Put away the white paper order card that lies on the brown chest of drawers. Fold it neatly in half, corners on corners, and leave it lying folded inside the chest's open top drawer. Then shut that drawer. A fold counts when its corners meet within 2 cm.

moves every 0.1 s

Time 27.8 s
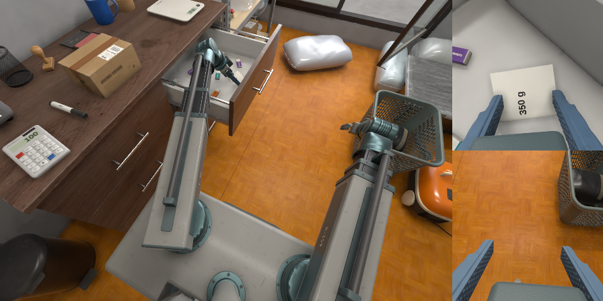C561 R629661364534577554589493454080e594612307 L514664442549582529546504412058e481612399

L502500501496498499500
hold
L500498499
hold
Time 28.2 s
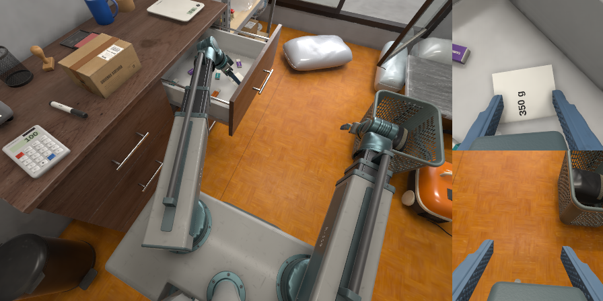C561 R629661364534577554589493454080e594612307 L514664443549583527548500412058e481612401

hold
hold
L500499500
L500500500499500501500
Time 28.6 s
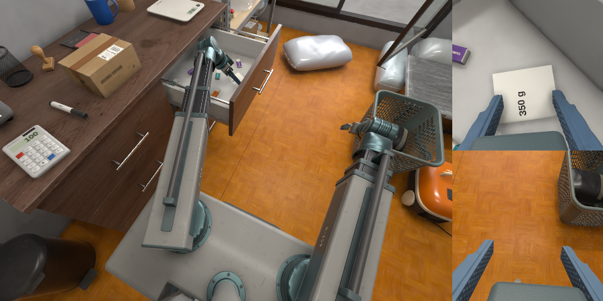C561 R629661364534577554589493454080e594612307 L514664443549583527548500412058e481612401

L500502499499500502500
L499503499498500503500
L499503499498500504500
L500504500498500504500
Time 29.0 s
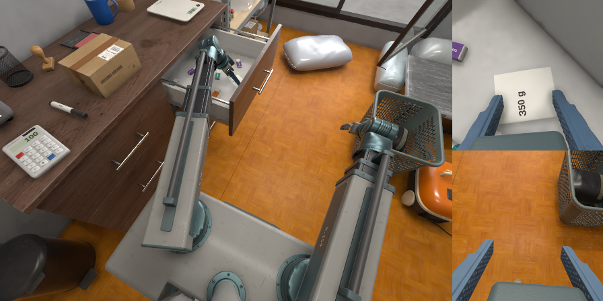C561 R629661364534577554589493454080e594612307 L514666443546586525548500412058e483612402

L500504499498500505500
L500498499500500500500
hold
L500499500
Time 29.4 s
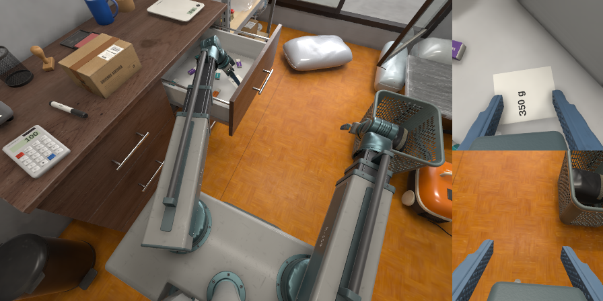C561 R629661364534577554589493454080e594612307 L514667443545586524548500412058e484612403

hold
hold
hold
hold
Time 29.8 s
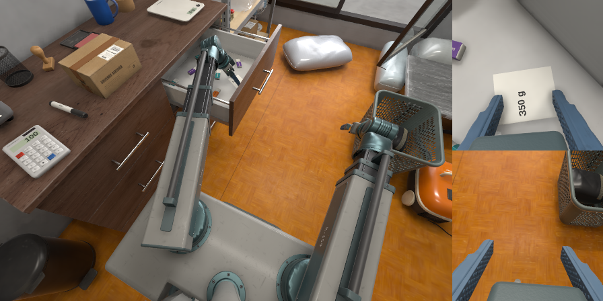C560 R629660364534577554589493454080e594612308 L514667443544586524548500412058e484612403

L500499500500500501493
hold
hold
L500499500500500500504
